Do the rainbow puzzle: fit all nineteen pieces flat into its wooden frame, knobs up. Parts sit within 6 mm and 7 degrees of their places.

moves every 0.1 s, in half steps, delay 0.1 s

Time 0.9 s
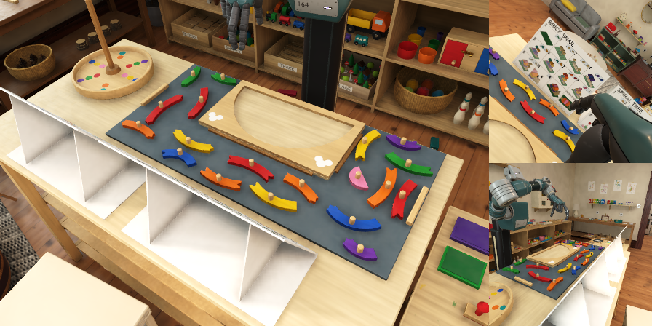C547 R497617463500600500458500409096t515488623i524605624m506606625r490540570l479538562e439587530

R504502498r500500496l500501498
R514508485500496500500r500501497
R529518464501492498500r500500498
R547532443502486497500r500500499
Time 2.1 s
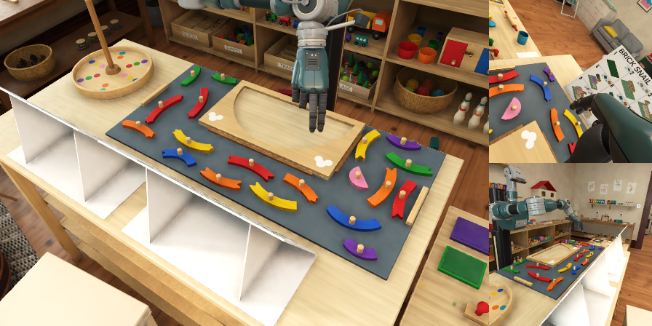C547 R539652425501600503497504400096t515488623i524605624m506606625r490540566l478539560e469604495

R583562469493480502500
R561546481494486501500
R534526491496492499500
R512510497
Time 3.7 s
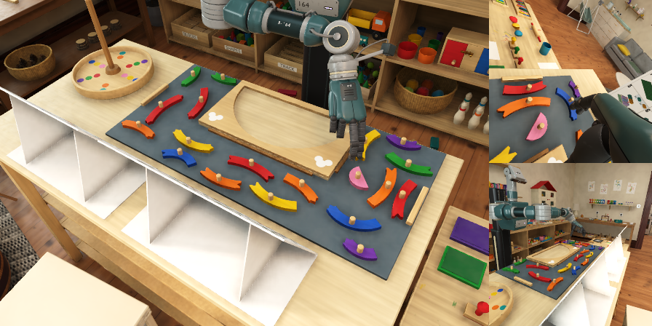C547 R553662420500600500508500400096t515488623i524605624m506606625r490540566l478539560e479610489

B496528482
B495541475
R507500500 B495550470
B495553468
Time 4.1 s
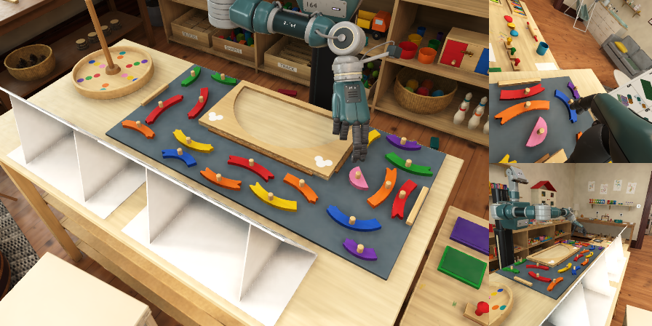C547 R556662417500600500503500400096t515488623i524605624m506606625r490540566l478539560e486610490

B495551469
B495543473
B496532480
B498517489
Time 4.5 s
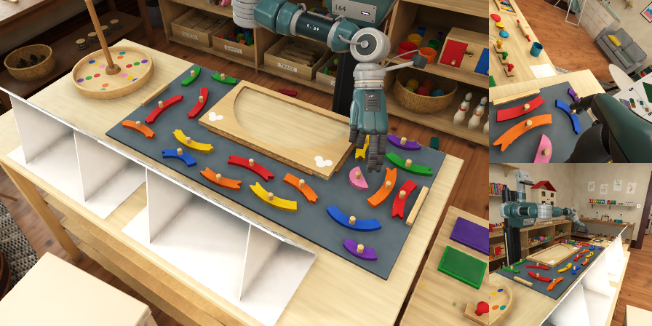C547 R564662409500600500493500400096t515488623i524605624m506606625r490540566l478539560e502610488

hold
hold
hold
hold
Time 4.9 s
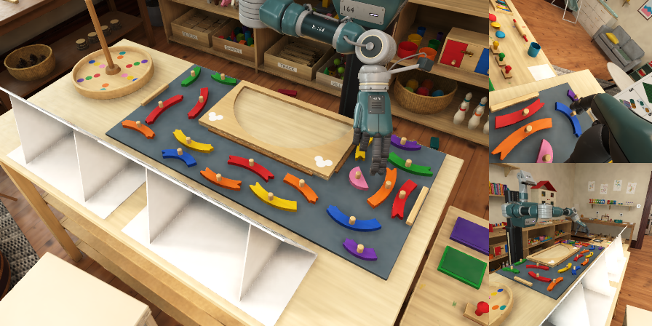C547 R564662408500600500492500400096t515488623i524605624m506606625r490540566l478539560e502611488

hold
hold
hold
hold
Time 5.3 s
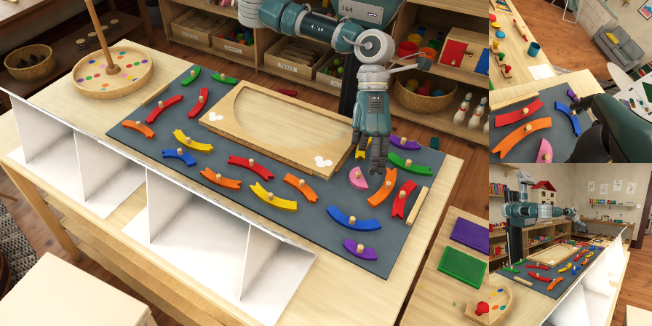C547 R564662408500600500492500400096t515488623i524605624m506606625r490540566l478539560e502610488

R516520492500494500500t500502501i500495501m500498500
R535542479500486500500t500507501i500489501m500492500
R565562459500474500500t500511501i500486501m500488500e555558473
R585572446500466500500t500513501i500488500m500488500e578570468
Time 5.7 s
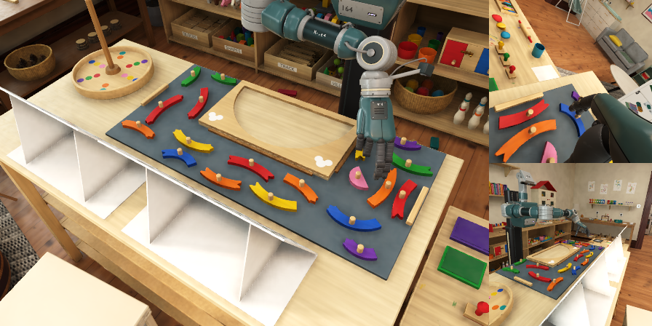C547 R569668405500600500500500400090t515493624i524596626m506601625r490540566l478539560e509617485

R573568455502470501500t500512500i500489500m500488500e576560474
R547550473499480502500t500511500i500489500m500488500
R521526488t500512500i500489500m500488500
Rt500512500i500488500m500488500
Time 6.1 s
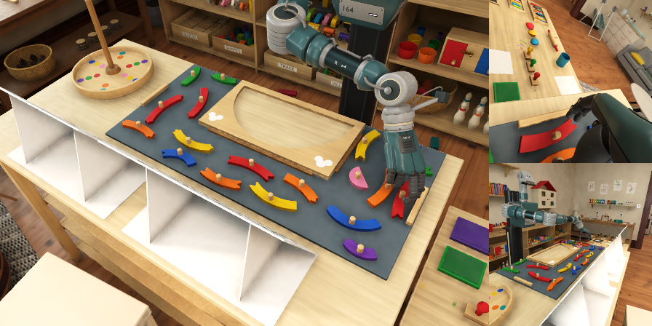C547 R582680397500600501518501402063t515507624i524583626m506587625r490540566l478539560e520625481

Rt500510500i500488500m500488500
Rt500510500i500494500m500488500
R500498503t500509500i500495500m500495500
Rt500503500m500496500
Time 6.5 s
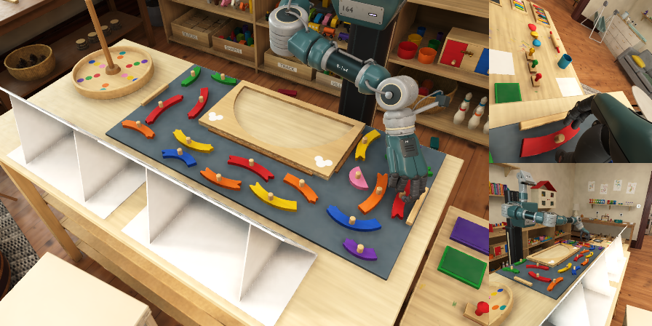C547 R583681396500600500519500402032t515522625i524569626m506569625r490540566l478539560e521626481

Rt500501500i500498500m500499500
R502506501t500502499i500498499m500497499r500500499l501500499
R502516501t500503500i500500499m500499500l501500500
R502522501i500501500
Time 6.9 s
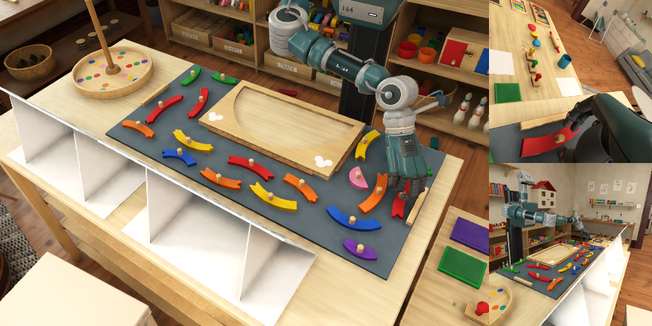C547 R583681396500600500518500402027t515525624i524566625m506567625r490540566l479539560e521626481

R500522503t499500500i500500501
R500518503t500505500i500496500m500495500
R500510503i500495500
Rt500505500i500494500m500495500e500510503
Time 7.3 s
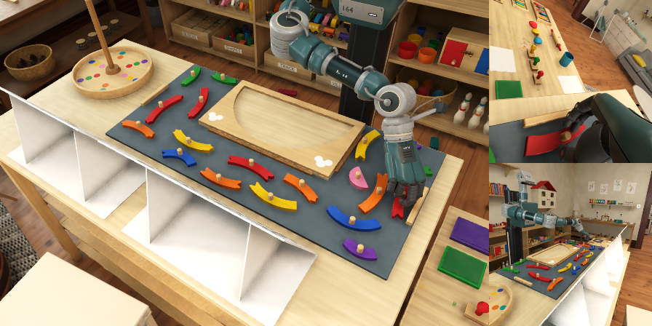C547 R583686396500600500518500402020t515529624i524564625m506564625r490540566l479539560e521629481

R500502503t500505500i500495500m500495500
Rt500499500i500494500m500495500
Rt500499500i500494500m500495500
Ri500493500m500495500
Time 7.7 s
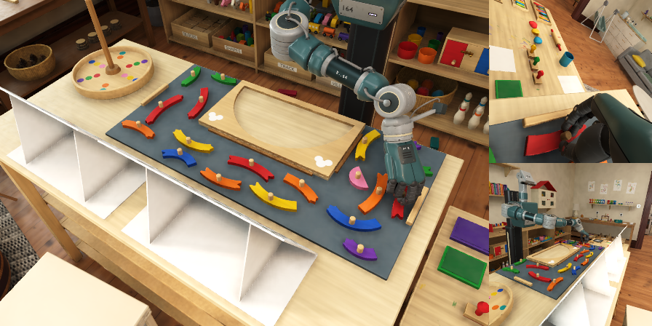C547 R583686396500600500519500402012t515531625i524559626m506558625r490540566l479539560e521630481

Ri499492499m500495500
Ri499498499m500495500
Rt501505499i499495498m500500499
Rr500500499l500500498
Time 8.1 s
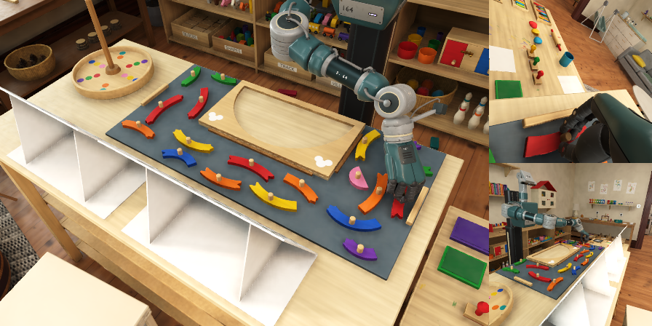C547 R583686396500600500519500402009t515530625i524555626m506552625r490540566l479539560e521630481

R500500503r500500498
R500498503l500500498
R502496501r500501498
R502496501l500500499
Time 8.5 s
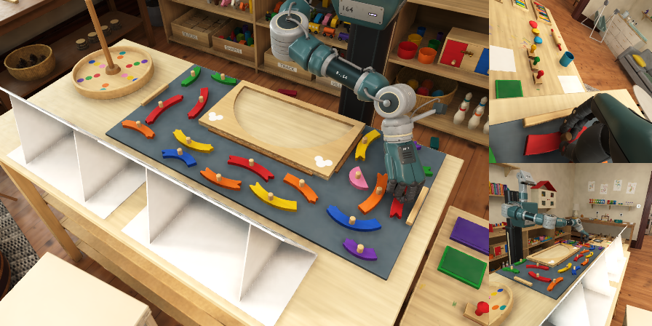C547 R583686396500600500519500402008t514531625i525554626m506554624r490540564l479539558e521630482

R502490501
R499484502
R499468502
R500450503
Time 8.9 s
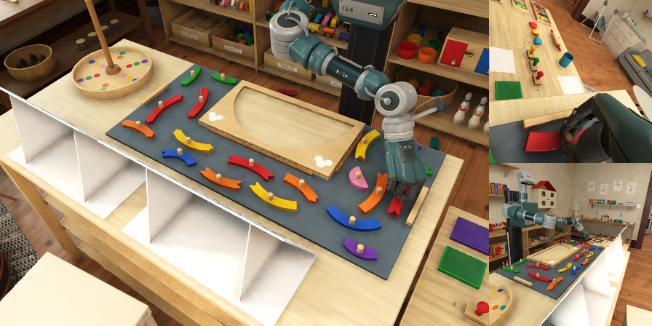C547 R583684396500600500519500402006t515532624i524553626m506554624r490541563l479539557e521628481

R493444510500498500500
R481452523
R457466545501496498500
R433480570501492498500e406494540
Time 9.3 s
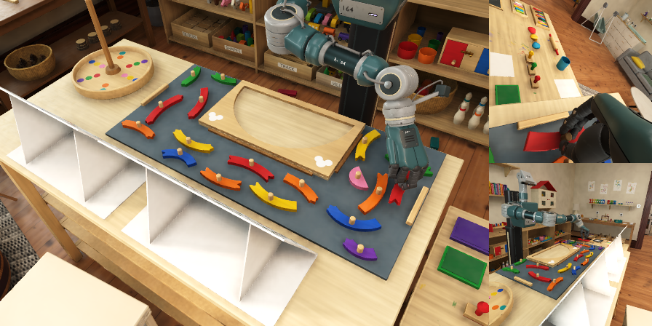C547 R580673399500600500520500402006t515532624i524553626m506554624r490541563l479539557e513624484

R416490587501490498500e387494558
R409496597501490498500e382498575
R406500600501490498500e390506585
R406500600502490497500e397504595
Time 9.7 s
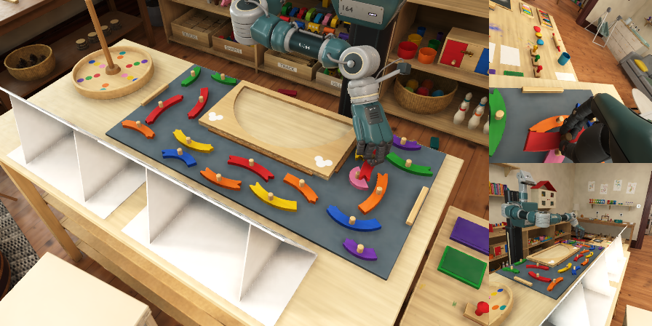C547 R561671418501600500526500404006t515532624i524553626m506554624r490541563l479539557e488624499

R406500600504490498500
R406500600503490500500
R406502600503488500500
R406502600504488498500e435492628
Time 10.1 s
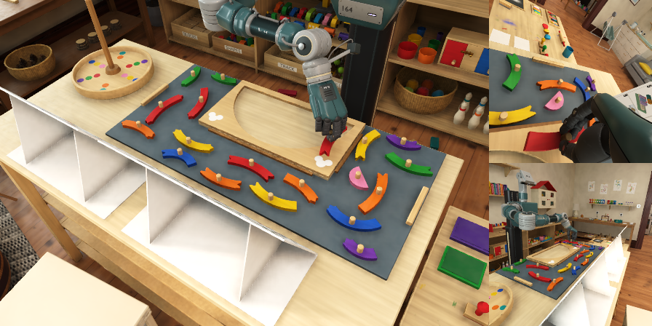C547 R543671436502600501532500405006t515532624i524553626m506554624r490541563l479539557e473624516

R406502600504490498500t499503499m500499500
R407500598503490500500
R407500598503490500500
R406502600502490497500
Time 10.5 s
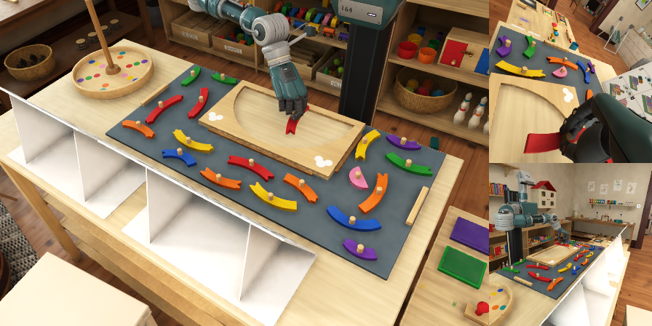C547 R520671460503600503541501409006t514532624i524553626m506554625r490541563l479539557e460623552

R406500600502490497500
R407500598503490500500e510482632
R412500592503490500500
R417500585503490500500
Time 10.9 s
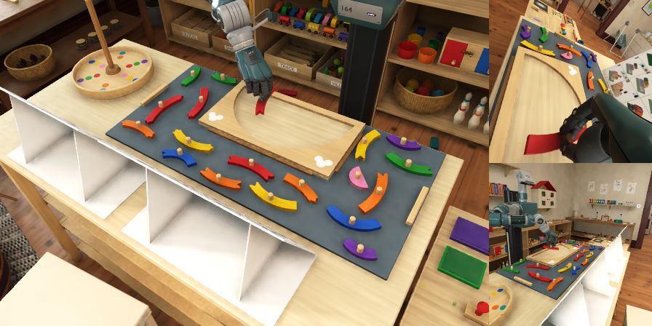C547 R499671481505600504547501412006t514532624i524553626m506554625r490541563l479539557e461620581

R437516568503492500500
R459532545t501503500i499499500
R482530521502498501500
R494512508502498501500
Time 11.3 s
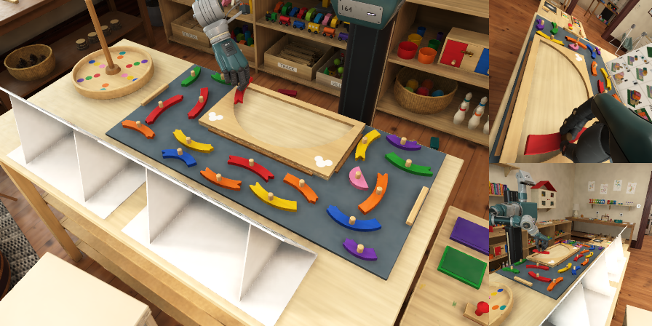C547 R487675493505600505551501414006t514532624i524553626m506554625r490541563l479539557e465619592

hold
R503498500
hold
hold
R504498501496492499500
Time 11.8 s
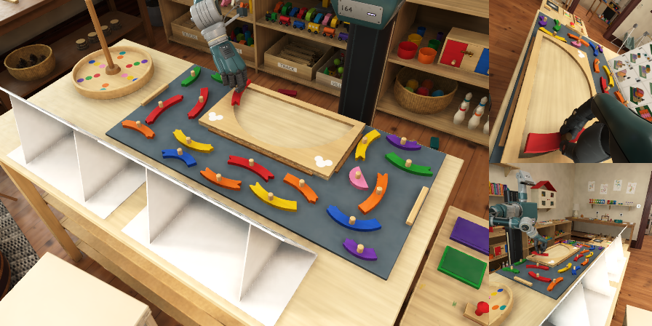C547 R486677494505600506552502415006t514533625i524553626m506554625r490541563l479539557e465619592

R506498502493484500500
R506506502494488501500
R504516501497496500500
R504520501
